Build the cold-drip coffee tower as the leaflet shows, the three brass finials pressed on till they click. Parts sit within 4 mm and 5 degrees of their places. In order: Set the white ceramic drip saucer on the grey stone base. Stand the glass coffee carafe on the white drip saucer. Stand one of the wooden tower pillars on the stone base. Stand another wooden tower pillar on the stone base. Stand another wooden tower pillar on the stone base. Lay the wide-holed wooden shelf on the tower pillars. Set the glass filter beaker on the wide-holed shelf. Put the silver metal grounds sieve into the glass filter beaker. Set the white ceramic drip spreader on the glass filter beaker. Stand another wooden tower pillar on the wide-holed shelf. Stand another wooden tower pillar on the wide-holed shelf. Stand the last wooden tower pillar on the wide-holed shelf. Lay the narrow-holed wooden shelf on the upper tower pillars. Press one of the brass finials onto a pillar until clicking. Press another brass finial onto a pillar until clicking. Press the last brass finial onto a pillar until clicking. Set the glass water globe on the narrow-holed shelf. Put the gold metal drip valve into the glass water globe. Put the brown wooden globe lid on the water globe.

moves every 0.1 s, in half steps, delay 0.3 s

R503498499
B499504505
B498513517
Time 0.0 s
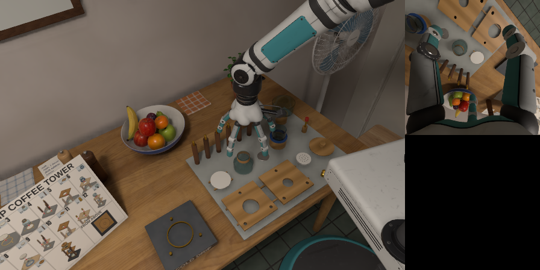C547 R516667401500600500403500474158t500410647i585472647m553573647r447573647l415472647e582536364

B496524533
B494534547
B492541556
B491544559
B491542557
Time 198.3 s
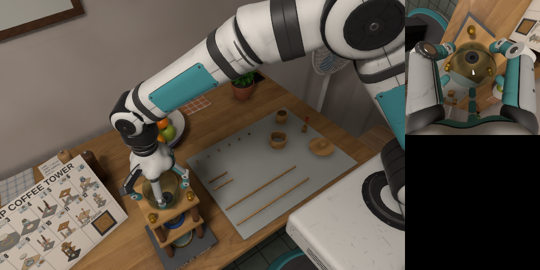C547 R455650349500600500477500597105t500439647i558481646m536549646r464549646l443481647e544538333

R583500569t500511500i489504500m493490500r507491500l511504500
R582508570t500511500i489504500m493490500r507491500l511504500
R581520569t500511500i489504500m493491500r507491500l511504500
R581530566t500511500i489503500m493491500r506491500l511504500
R581538566t500511500i489503500m493491500r506491500l511503500
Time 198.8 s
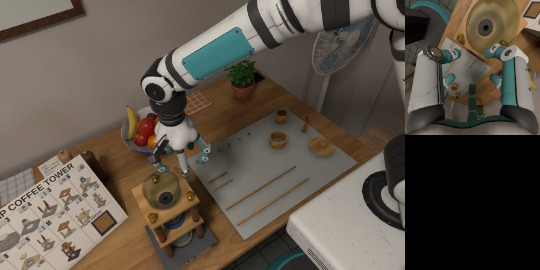C547 R472643363500600500477500597076t500454647i545485646m527538646r473537646l456486647e558532335

R578540566t500511500i489503500m493490500r507491500l511503500
R578540566t500503499i497501499m498497499r502498499l504501499
R578540566t500508497i490503496m494491496r506491496l511504496
R578540566t500502500i498501500m499498500r501499500l502501500
R580538564t500502501i498501501m499498501r501498501l502500501
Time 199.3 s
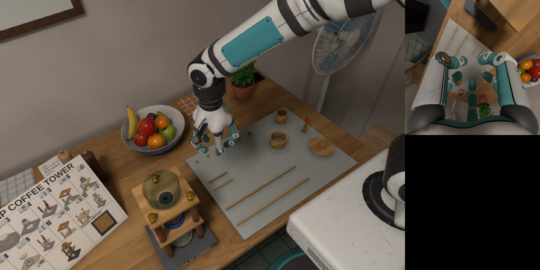C547 R495653384500600499477501597039t500473647i527491647m516523647r484523647l473491647e565530341

R580538564t500498502i502500502m502502502r499502502l497499502
R580540564t500505498i493502497m495494497r504494497l508503497
R578540566t500501500i500500501m500500501r500500501l501500500
R577540564i500500501m500501501r500500501l499500500
R577540564t500498501
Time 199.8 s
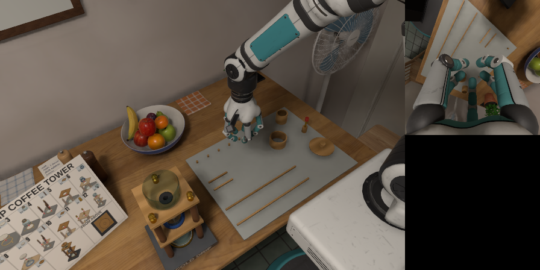C547 R514663400500600499477501597033t500475647i524492646m514520646r485520646l477492647e567531347

R578540566l498499501
R578540566
R578540566
R578540566
R578540566
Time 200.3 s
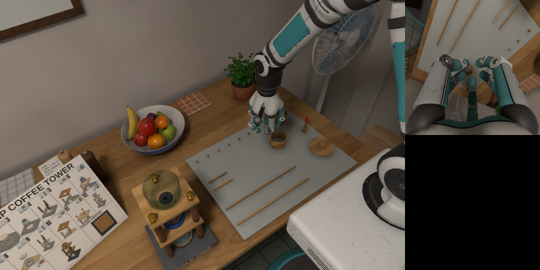C547 R534675418500600499477501597031t500476646i523493647m514519647r486519647l477493646e569535360

R578540566
R577540564
R577540564
R577540564
R578540566
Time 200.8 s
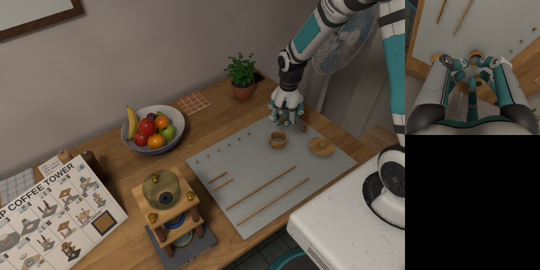C547 R557687438500600499477501597032t500476646i523493647m514520647r486519647l477492647e575545379

R577540564
R574542561
R568544556
R548544541
R526540523
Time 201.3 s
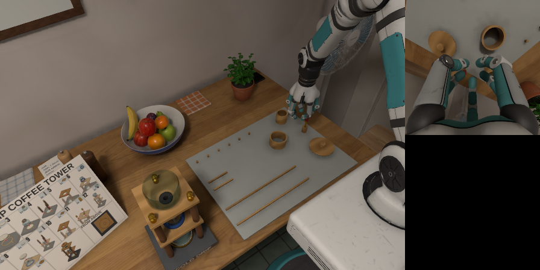C547 R576698454500600499477501597032t500476646i523493647m514520647r486519647l477492647e582555391

R511524507
hold
hold
hold
hold
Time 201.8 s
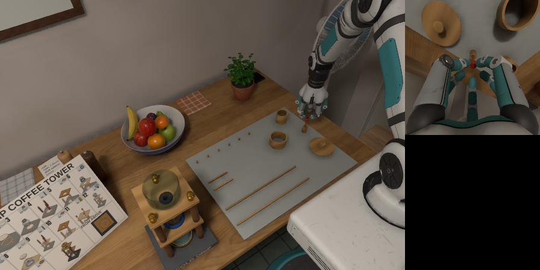C547 R587708464500600499477501597032t500476646i523493647m514520647r486519647l477492647e588566400

hold
R499498498
R496498498
hold
hold
hold
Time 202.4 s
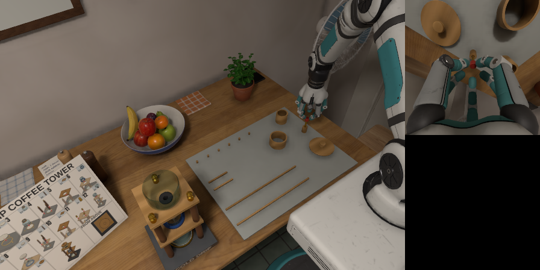C547 R586708464500600500477500597032t500476646i523493647m514520647r486519647l477492647e588566399

R500514497
R500528497
R502530499
R500522500
R500512497
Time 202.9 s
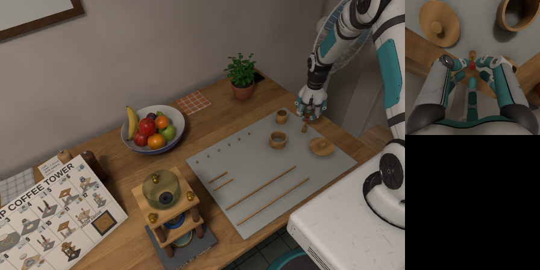C547 R586711463500600500477500597032t500476646i523493647m514520647r486519647l477492647e588567400

hold
hold
Rt500502500i498501500m499498500r501499500l502501500
Rt500505500i495502500m497495500r503496500l505502500
hold
Rt500505500i495501500m497495500r503496500l505502500
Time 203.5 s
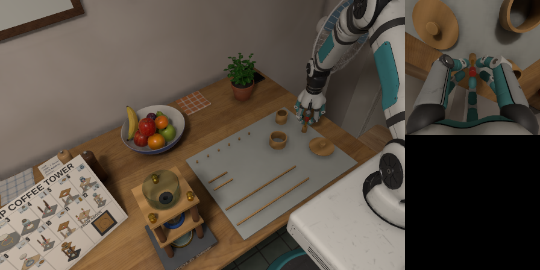C547 R586715463500600500477500597031t500476646i523493647m514520647r486519647l477492647e588571402

Rt500505500i495501500m497495500r503496500l505502500
Rt500505500i495502500m497495500r503496500l505502500
Rt500505500i495502500m496495500r503495500l506502500
Rt500505500i494502500m496495500r503495500l506502500
Rt500500499i494502500m499499499r501499500l501500499
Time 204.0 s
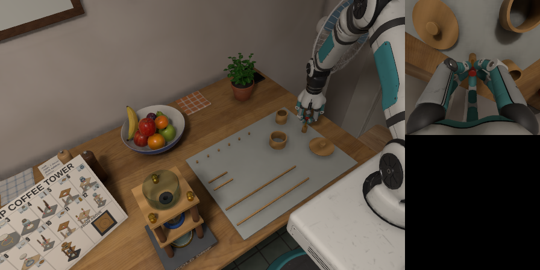C547 R586715463500600500477500597017t500484647i516494647m510513647r490514647l484495647e588571402

Rt500504498i495502497m495494496r504495497l507502496
Rt500509495i489504492m491488491r508489492l514504492
Rt500514493i483505488m488483488r512484488l520506488
Rt500513492i482506488m487483487r512484487l520507487
hold
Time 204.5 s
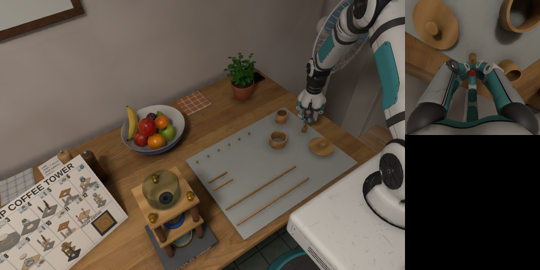C547 R586715463500600500477500597012t500486647i513496648m508511648r491512648l486496648e588571402

Rr511484488
hold
hold
R502478499
R499454498
R490428490
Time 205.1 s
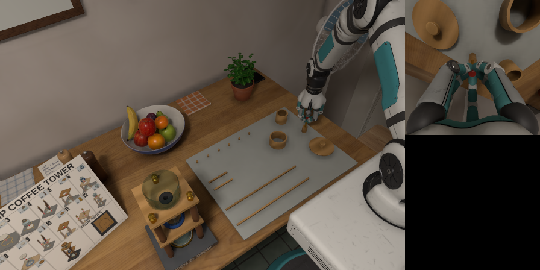C547 R586715463500600500477500597010t500487646i512496647m508510647r492511647l487496647e588571402

R478416479
R458422460
R438438442
R425448435
R422452432
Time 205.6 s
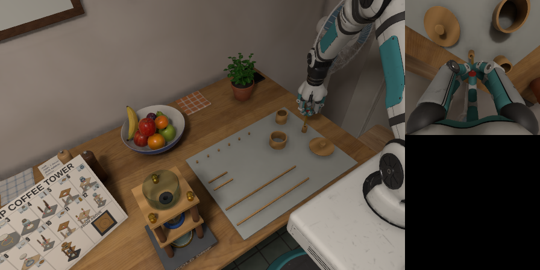C547 R584702462500600500477500597010t500487646i512496647m508510647r492511647l487496647e586561396

R424452430
R425452432
R425452432
R425454432
R425452432
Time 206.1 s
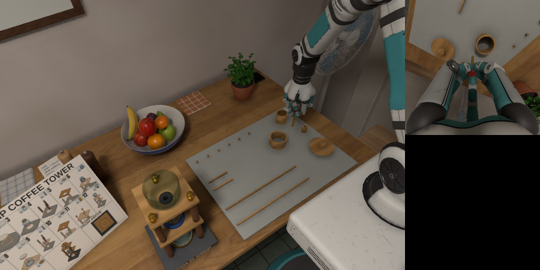C547 R565687445500600501477500597010t500487646i512496647m508510647r492511647l487496647e578546380

R426452434
R426452433
R425454435
R423452433
R425452432
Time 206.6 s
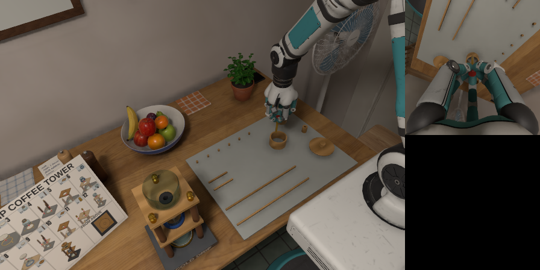C547 R542673425501600501477500597010t500487646i512496647m508510647r492511647l487496647e571535360

R426452433t500512493m487484487r510484488
R425452435
R425452435
R425452435
R426452434
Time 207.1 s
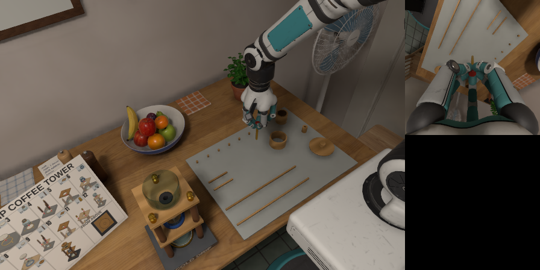C547 R523662408501600501477500597010t500487646i512496647m508510647r492511647l487496647e570531349

R426452433
R425450435
R425452435
R425452435
R426452434
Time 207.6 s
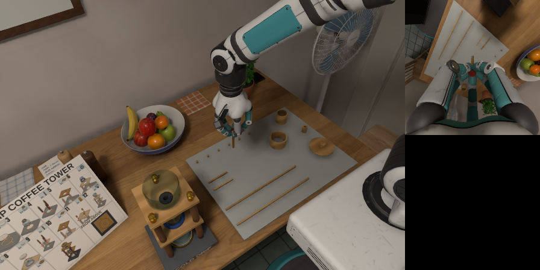C547 R503649390501600501477500597010t500487646i512496647m508510647r492511647l487496647e570529339

R426452433
R428452435
R426454434
R425456432
R424468430
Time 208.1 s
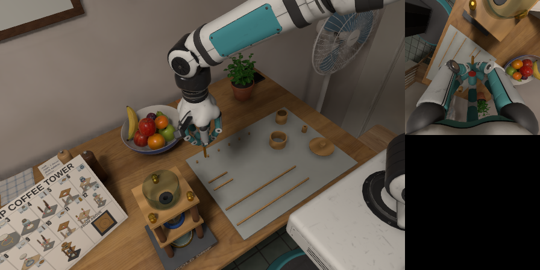C547 R482637372501600500477500597010t500487646i512496647m508510647r492511647l487496647e566529335

R423484433
R437522443
R456554458
R480564478
R495552494
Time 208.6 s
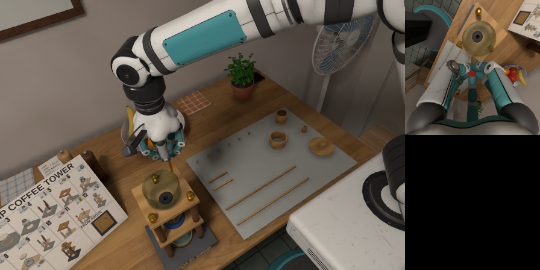C547 R460628354501600500477500597010t500487646i512496647m508510647r492511647l487496647e555533333

R503528500
R506508501
hold
hold
hold
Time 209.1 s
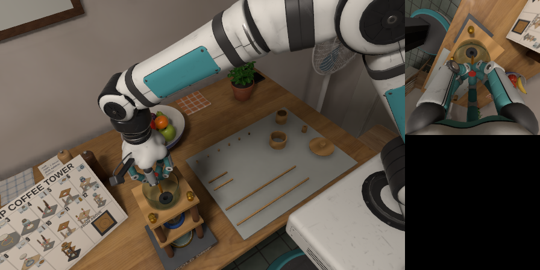C547 R454641348501600500477500597010t500487646i512496647m508510647r492511647l487496647e546537332

hold
hold
R506498501
Ri482505488m487485487r509483488l519507487
hold
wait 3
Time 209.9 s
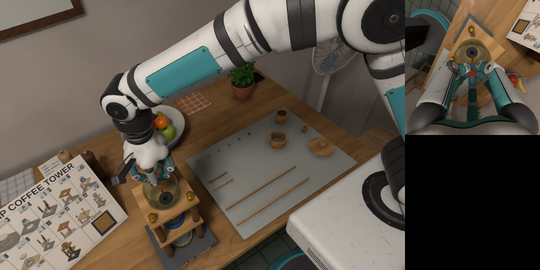C547 R454641348500600500477500597010t500487646i512496646m508510647r492511647l487496647e547537332

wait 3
R504514499
R507530499
R504532499
R504524499
R504520499
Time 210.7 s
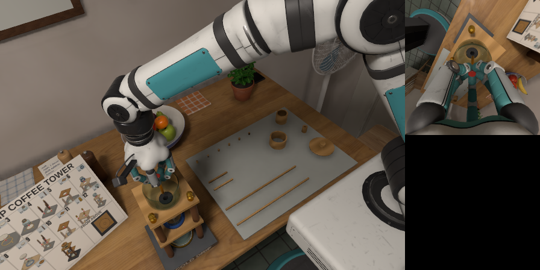C547 R455643348500600500477500597010t500487646i512496646m507510647r491511647l487496647e546537332

R504520499
R503520500
R503520500
R503520500t499512493m487485488r511484488l519508487
R504520499
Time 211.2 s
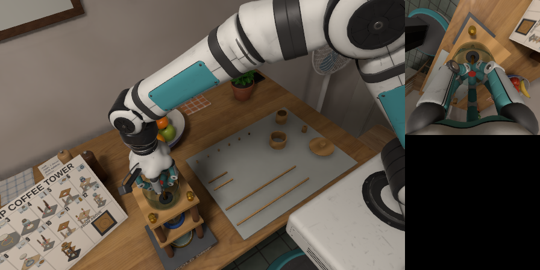C547 R455651348500600500477500597010t500487646i512496646m507510647r491511647l487496647e543539333

hold
R502502499
hold
hold
Rt499509495i487504492m490489492r508487491l515506491
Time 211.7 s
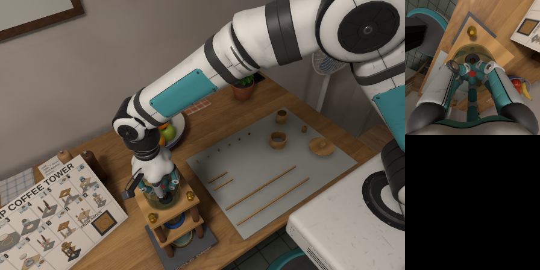C547 R455655348500600500477500597010t500487646i512496646m507510647r492511647l487496647e542540333

Rt500503498i495501497m497496497r503495497l505502497
Rt500499500i501500500m500501500r500501500l499500500
R504502499
Rt500499500m500501500r500501500
Ri501500500r499500500l500500499
Rt500497499i503499499m502502499r498502499l498499499
Rt500494499i506498499m504505499r497504499l495498499
Rt500495500i505498500
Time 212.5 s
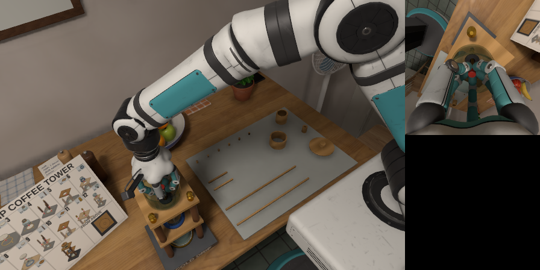C547 R455655348500600500477500597014t500485647i513496647m509512647r491513647l485495647e541540333

Rt500498501m502503500r498502500l497499500
R503494500r498502501
R503478500i504499502m502502501l496498502
R507458502t500498500i506498502m503504501r497504501l494498502
R522440511t500494500i506498501m504505501r497505501l494498501
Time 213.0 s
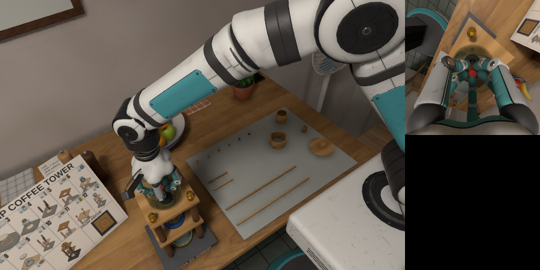C547 R455655348500600500477500597022t500480646i517495645m511515646r489515646l483495645e541540333

R542434523t500492500i507498500m504506500r496506500l493498500
R567458539l495499500
R587490551l497499500
R592514557
R591528556
